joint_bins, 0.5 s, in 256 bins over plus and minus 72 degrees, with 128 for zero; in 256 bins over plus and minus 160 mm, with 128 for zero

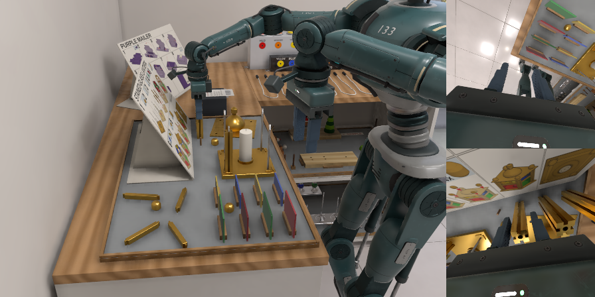R joints 89 36 -104 67 -85 77 -150, 574 -270 104, 0 0 -100, -1 -100 0, 38. L joints 114 72 -98 116 -77 100 -125, 381 324 284, 0 0 -100, 18 -98 0, 47. Torso joints 486. Base. Camera 613 1070 665, -8 -88 -46, -100 9 -1

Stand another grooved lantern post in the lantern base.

128 128 128 128 128 128 128 0 128 128 128 128 128 128 128 109 128 128 128 128
